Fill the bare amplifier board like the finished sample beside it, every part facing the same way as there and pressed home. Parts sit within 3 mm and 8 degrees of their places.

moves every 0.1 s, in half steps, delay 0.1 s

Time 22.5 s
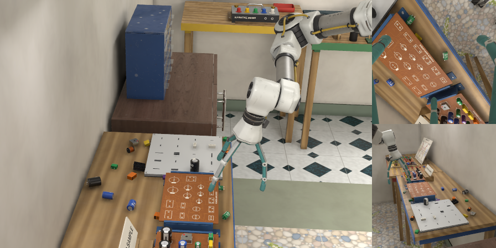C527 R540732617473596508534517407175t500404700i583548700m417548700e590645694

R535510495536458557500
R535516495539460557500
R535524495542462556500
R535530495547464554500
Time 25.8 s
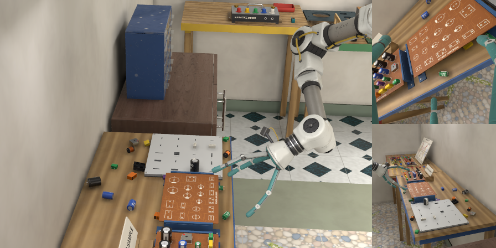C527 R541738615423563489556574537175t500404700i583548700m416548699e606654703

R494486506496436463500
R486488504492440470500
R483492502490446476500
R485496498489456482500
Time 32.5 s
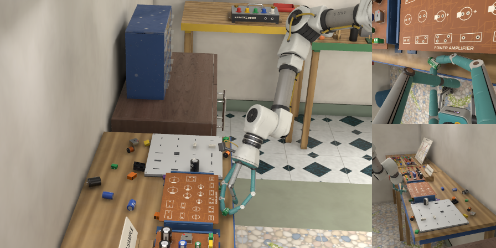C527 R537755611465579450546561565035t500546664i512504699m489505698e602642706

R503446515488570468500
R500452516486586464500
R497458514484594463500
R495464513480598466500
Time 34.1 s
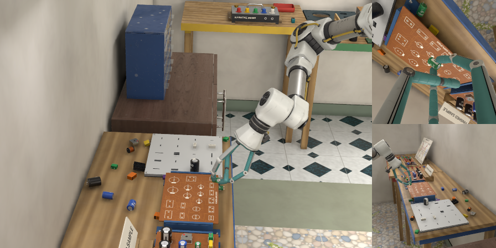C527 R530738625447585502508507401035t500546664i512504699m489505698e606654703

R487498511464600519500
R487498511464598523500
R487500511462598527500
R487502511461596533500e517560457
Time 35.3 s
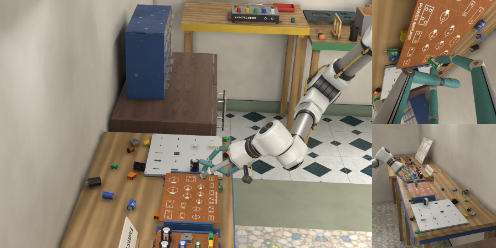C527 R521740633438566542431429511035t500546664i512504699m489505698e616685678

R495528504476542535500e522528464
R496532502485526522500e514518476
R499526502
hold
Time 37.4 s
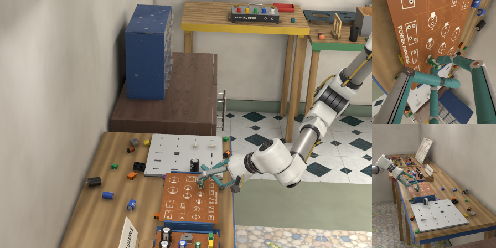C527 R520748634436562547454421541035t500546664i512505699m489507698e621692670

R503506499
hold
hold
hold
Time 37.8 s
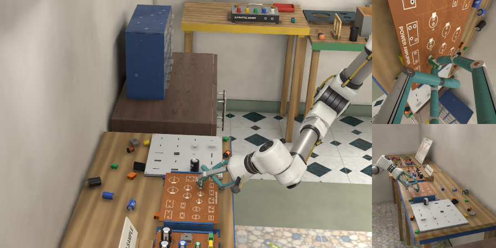C527 R520748634436561547454421541036t500546664i512506699m489508699e622692670

R503506499
R503508499
hold
hold
hold
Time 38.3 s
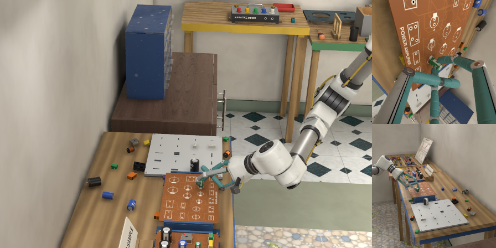C527 R520749634436561547454421541036t500546664i512507699m489508699e622692670

Rt500481517
hold
Rt500480516
Rt500481513
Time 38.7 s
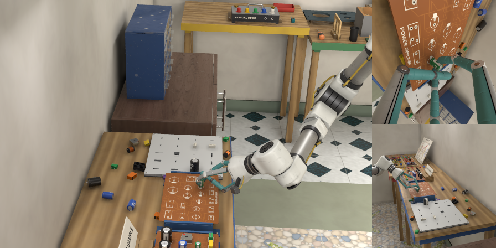C527 R520749634436561547454421541025t500528680i512507699m489509699e622692670

Rt500484511
hold
Rt500487507
R501504498
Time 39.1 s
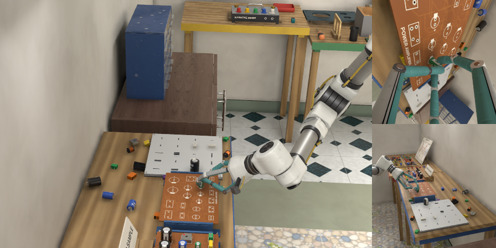C527 R520749634436561547454421541017t500517688i512506699m489508699e622692670

hold
Rt500491505
Rt500486508
Rt500481510
Rt500478510
Rt500475510
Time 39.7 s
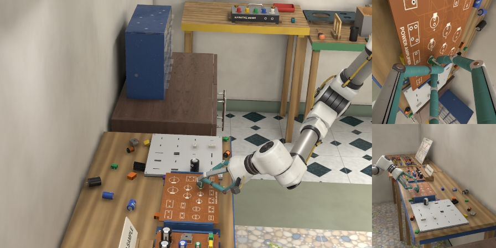C527 R520749634436561547454421541015t500515690i512505700m489506699e622692670

Rt500518487
Rt500520486i486499495m514498495
Ri486499496
Rm514496495
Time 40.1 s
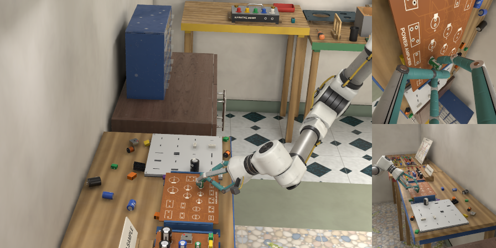C527 R520749634436561547454421541026t500531678i512506699m489508699e622692670

Ri486496496m514495495
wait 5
R500494500
R499488502
hold
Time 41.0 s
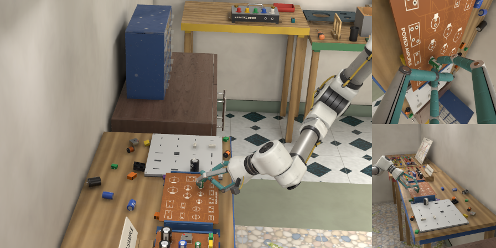C527 R520749634436562547454421541028t500534676i512506699m489507699e622692670

R500490500
hold
hold
hold
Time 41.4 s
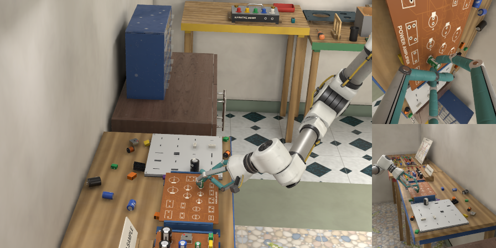C527 R520748635437562546454422541027t500534676i512503699m489504698e622692671

Rt500512488i510506500m491506500
Ri513508500m488508500
Ri512508499m488508499
Ri505504500m495503500
Ri496500500m503499501
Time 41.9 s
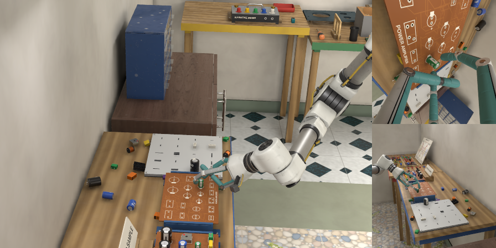C527 R520748635437562546454421541051t500546664i523510699m478511698e621692671

Ri494499501m505498502
hold
hold
Ri498500500m501500500
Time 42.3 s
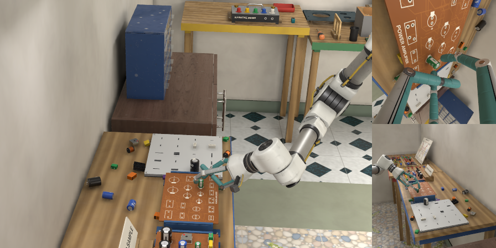C527 R520748635437562546454422541046t500546664i519510700m482510699e621692671

Ri499500500m501500500
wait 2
R503476499
R503454499
R503432499e488486516
R501422498e484484516
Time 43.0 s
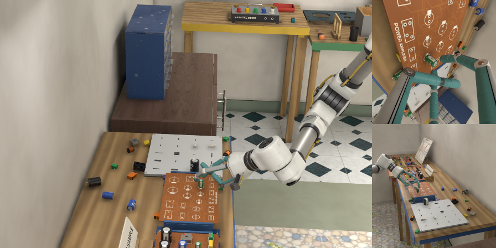C527 R520745635437562546454422541045t500546664i517510699m483510699e621691671

R501424498
R504436498
R503458499
hold
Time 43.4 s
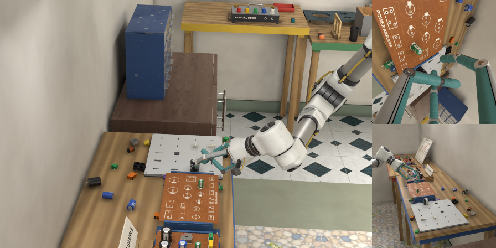C527 R520733635437562546454422541045t500546664i517510699m483510699e619689673

hold
hold
hold
Rt500481517i517510501m483510501
Ri523514503m477514503
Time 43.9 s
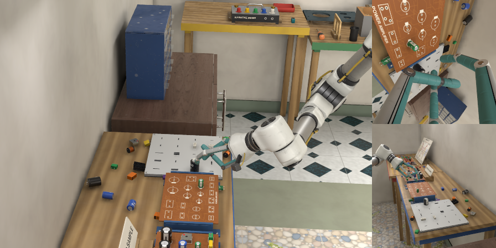C527 R520731635437562546454422541045t500546664i517510699m483510699e619689673

Rt500480516i524514503m476514503
Rt500477514i524514500m476514500
Rt500477513i524514498m476514498
Rt500476512i520512499m480511499
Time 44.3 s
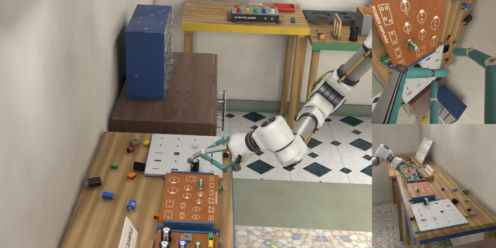C527 R520731635437562546454422541070t500520686i545526703m455526703e619689673

Rt500475509i514508499m487507499
Rt500474508i510505500m491505500
Rt500473507i509505500m491505500
Rt500473505i508505500m492505500
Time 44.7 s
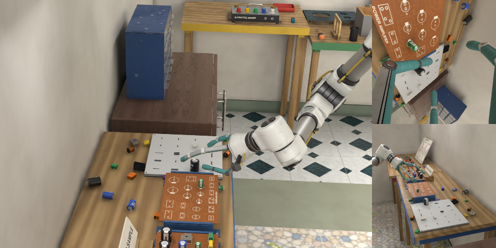C527 R520731635437562546454422541100t500485701i568539701m433538701e619689673

Rt500472503i508505499m492505499
Rt500472501i509505499m492505499
Rt500472499i508504499m492505499
Rt500472497
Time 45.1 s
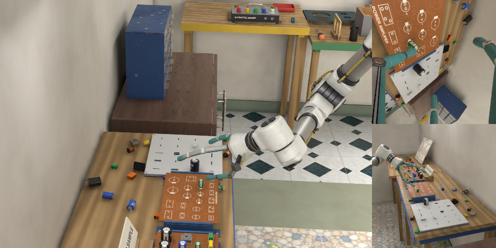C527 R520731635437562546454422541143t500449706i579546700m422545700e619689673

Rt500472495
Rt500478496
Rt500484497
Rt500491498
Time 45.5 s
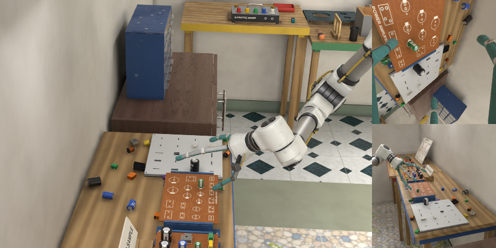C527 R520731635437562546454422541174t500413701i584548700m417548700e619689673

hold
hold
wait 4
R505490496510494494500
R510484494524486490500
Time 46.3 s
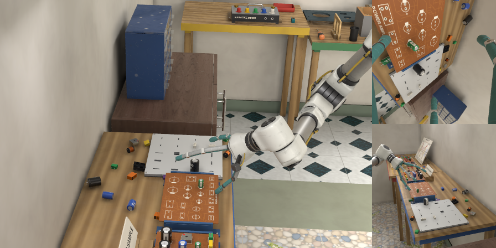C527 R520731635437562546454422541175t500404699i584548700m417548700e619689673

R515482490540476481500
R523484488555468476500e469482503
R529488485569460468500
R536492481579456462500
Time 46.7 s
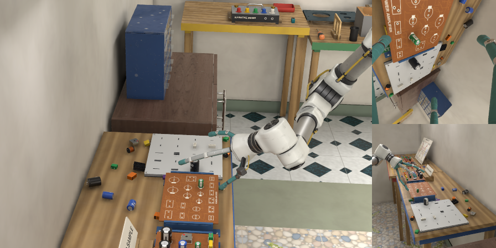C527 R522728634436558551443420519175t500404699i584548700m417548700e616688673

R542498478584456458500
R546500476585460456500
R548506476586462454500
R550508477586464450500e510522462
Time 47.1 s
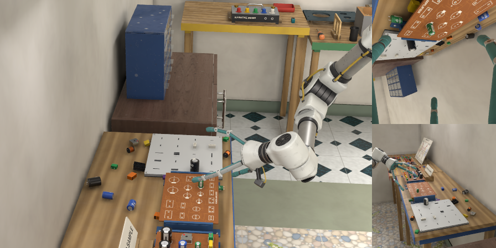C527 R528727631434547559427439467175t500404699i584548700m417548700e610685671

R551514476587468448500e547548449
R553518475587472448500e573562440
R554522473588474446500e577560438
R553526475586476445500e572550442
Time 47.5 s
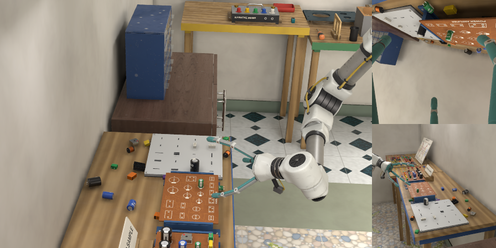C527 R536729628434534567426488433175t500404699i584548700m417548700e615692663

R552532477587480444500e565542442
R552536477588484442500e558534443
R550540477586486441500e551528442
R545544477585490440500e545522441
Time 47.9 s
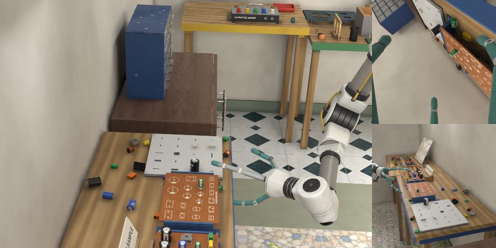C527 R545733624434520573441546434175t500404699i584548700m417548700e626699652

R541550480585494440500e540518438
R539554481585496440500e542518430
R532552484575500444500e546516427
R525546489565502450500e545512429
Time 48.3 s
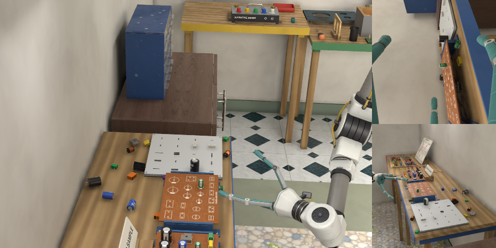C527 R552741621436506576468589467175t500404699i584548700m417548700e634703641

R517538491552502461500e535506437
R508530493540502470500e524502449
R505520496
R504508498509500492500
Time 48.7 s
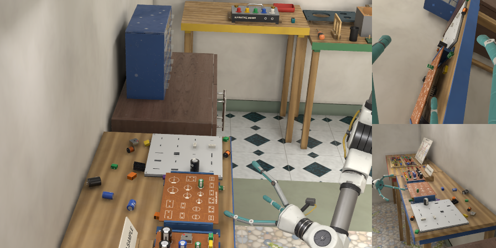C527 R555747620437496577493600500175t500404699i584548700m417548700e640704629

R501502498502500497500
R501498498
hold
hold
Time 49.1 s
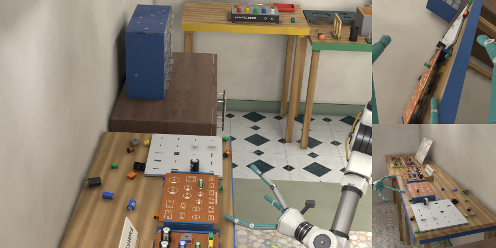C527 R555749620437495577497600504175t500404699i584548700m417548700e641704627

R502498501
R502498504e507502499
hold
R502498501
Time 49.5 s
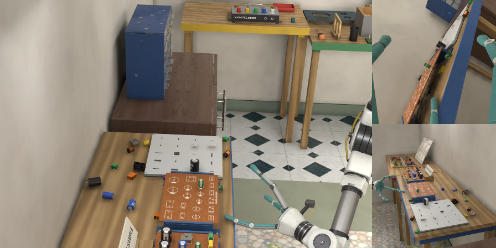C527 R555749620437495577497600504175t500404699i584548700m417548700e641705628

hold
hold
R490498501
R478498502e492498491
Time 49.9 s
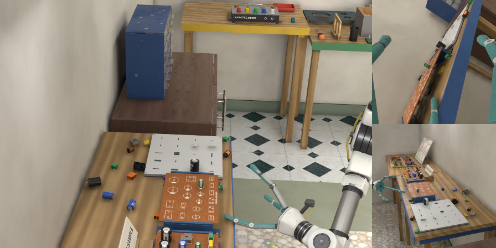C527 R555749620437495577497600504175t500404699i584548700m417548700e642705627

R464498503e488496481
R453500501e481494478
R449498501e471492479
R447498500e462492481
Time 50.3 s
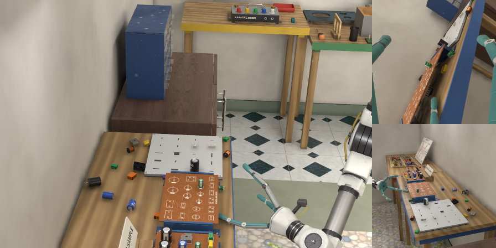C527 R548749621437495578497600504175t500404699i584548700m417548700e640704625

R446498502
R444498501
R444496501
R444498501
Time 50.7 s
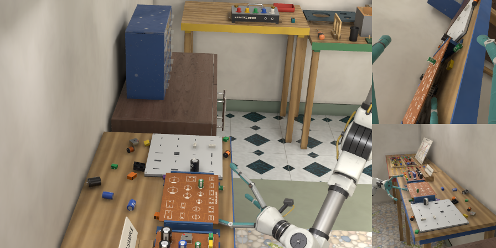C527 R539749621437495578497600504175t500404699i584548700m417548700e633702621

R446496502
R449498501
R455498502
R463496500
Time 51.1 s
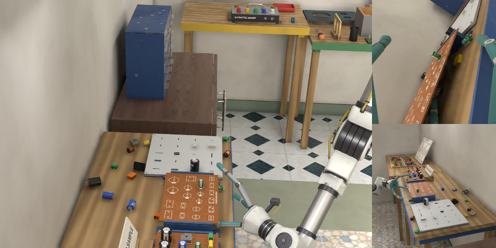C527 R529749622437495578497600504175t500404699i584548700m417548700e626699617

R472496500
R479498500
hold
hold
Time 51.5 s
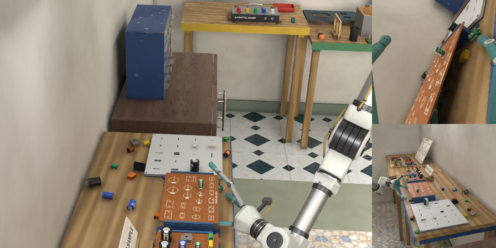C527 R524749622437495578497600504175t500404699i584548700m417548700e621697614

R501498498
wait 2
R502496504
R502496508
R503498515
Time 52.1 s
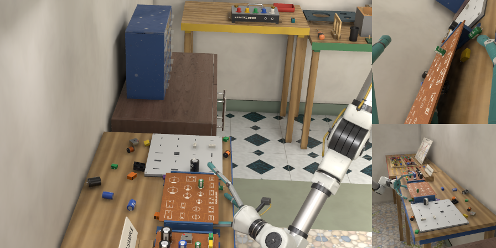C527 R524749622437495577497600504175t500404699i584548700m417548700e621696613

R504498521
R507498520
R512496519
R518496513
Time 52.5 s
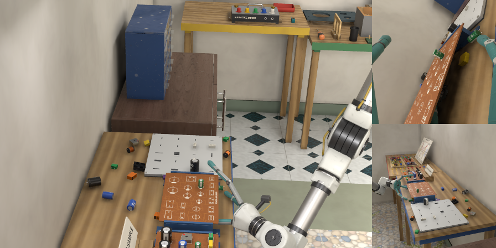C527 R524749625437495578497600504175t500404699i584548700m417548700e622698617

R526498510
R529498505
R530496503
R530496503
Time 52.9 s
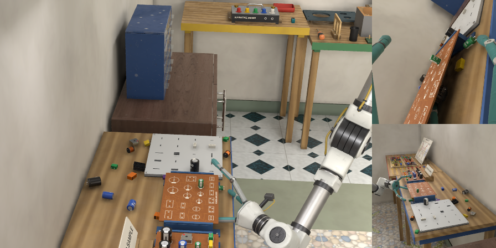C527 R527749627437495577497600504175t500404699i584548700m417548700e625700621

R530496503
R530498503
R530498503
R530498503
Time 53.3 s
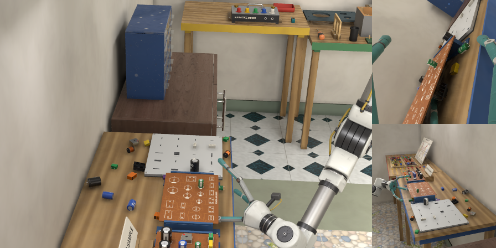C527 R532749628437495577497600504175t500404699i584548700m417548700e629701625

R532498504
R530498503
R530498503
R529498502
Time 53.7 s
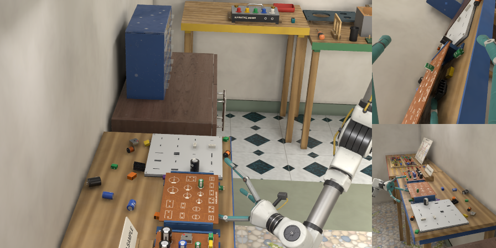C527 R537749629437495577497600504175t500404699i584548700m417548700e633703628

R527496501
R524498502
R521498503
R515498502
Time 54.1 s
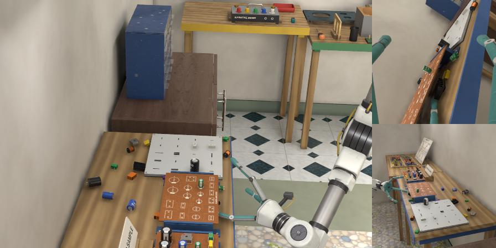C527 R542749629437495577497600504175t500404699i584548700m417548700e636704630

R512496500
R506498494
R503498490
R507498483
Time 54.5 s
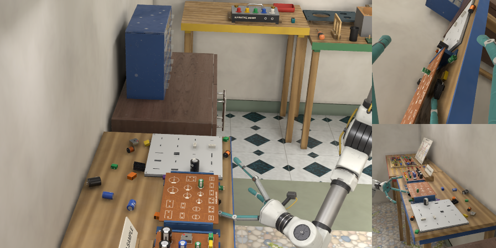C527 R543749630437495577497600504175t500404699i584548700m417548700e638704631

R515498481
R525498475
R530498471
R530498471
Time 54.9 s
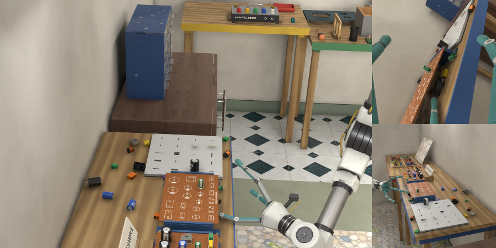C527 R545749627437495577497600504175t500404699i584548700m417548700e638704629

R527498472
R522498478
R517496482
hold
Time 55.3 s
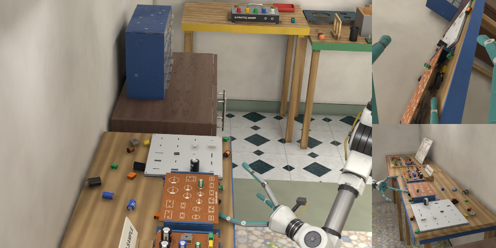C527 R550749622437495577497600504175t500404699i584548700m417548700e640704627

R506498494
R504498498
hold
hold
R508492498503494499500
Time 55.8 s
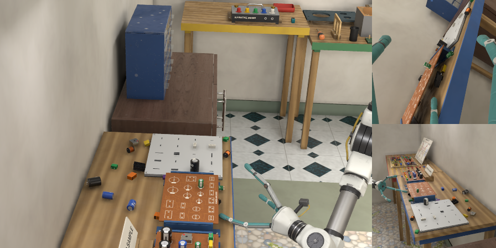C527 R551749621437495577497600504175t500404699i584548700m417548700e641704626

R514486496504488498500
R515484497506478494500
R513488498507474492500
R505494498508474493500
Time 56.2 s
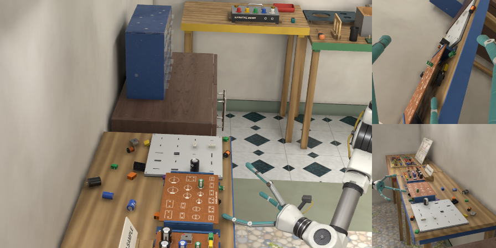C527 R552747620431495572499600506175t500404699i584548700m417548700e644705631

R499498497509478496500
R498500499506486497500
hold
R501498498
